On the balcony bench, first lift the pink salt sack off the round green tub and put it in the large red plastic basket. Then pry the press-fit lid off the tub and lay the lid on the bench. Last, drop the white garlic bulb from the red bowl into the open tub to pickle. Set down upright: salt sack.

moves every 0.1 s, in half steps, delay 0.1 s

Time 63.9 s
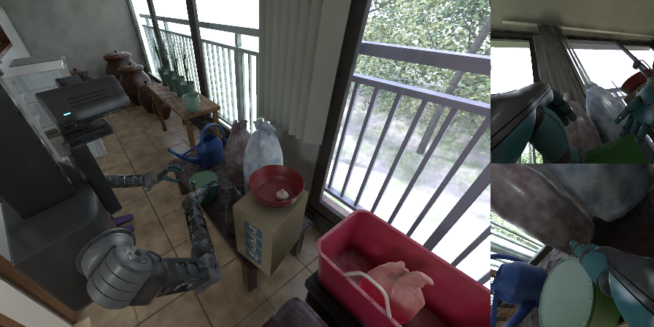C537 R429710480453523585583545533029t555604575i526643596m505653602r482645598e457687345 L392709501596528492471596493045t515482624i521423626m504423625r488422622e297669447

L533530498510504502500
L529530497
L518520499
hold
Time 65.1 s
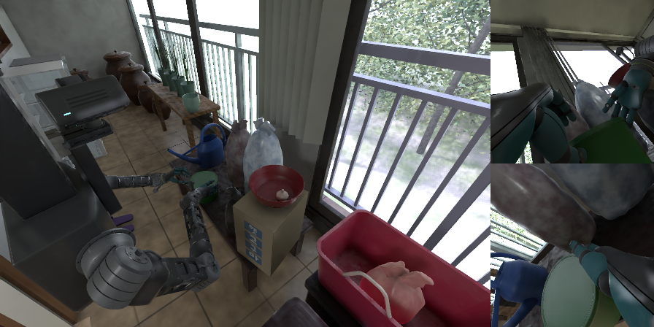C537 R426709481453523585583545533029t555604575i526643596m505653602r482645598e455687347 L402714501595531492469595503045t515483624i521423626m504423625r488422622e307674449

R493500501 L506478500
L503478499
L504478500
L507478499
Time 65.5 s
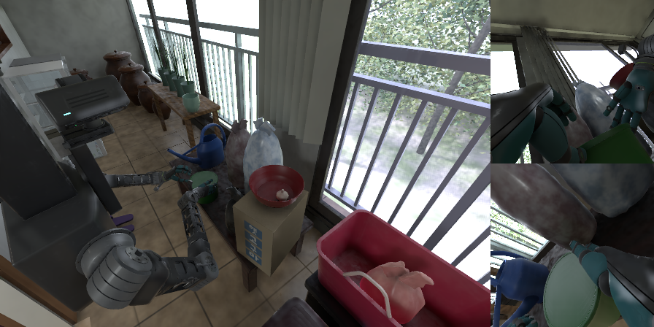C537 R424709482453523585583545533029t555604575i526643596m505653602r482645598e454687347 L404710500595531492469595503045t515483624i521423626m504423625r488422622e305673449

L512482498
L518490494
L521494491
Ri500499501m500499502 L522498489t501500501
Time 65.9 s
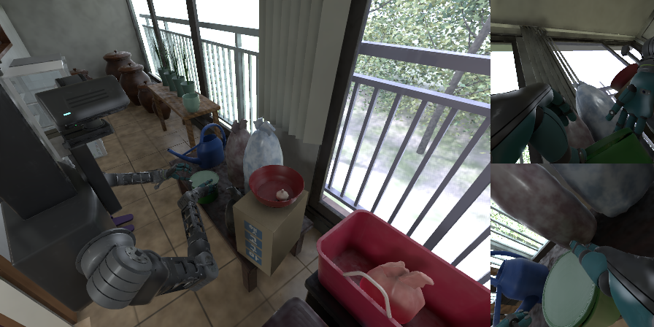C537 R424709482453523585583545533029t555604575i527643596m504653601r482645598e454687347 L406707500595531492469595503045t514483624i521423626m504423625r488422622e304672450

R500500500 L522498489
R498500499500500500500i500499502 L523498490
Ri499499502 L522498489t503498500
L516498493
